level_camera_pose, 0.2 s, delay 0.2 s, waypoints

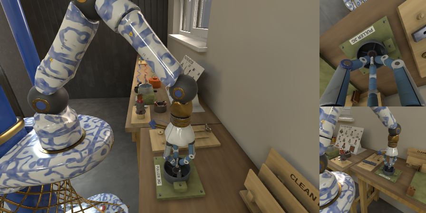R 61 402 392, 0 100 1, 81 0 59, 14, tips 0 -15 146, 13 7 146, -13 8 147. Base. Camera 479, 0 46 89, 100 0 0
R515601348500600501581500559014t500500500i500500500m500500500 B500500500

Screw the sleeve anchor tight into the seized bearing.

R515601348500600501507499600013i501501500
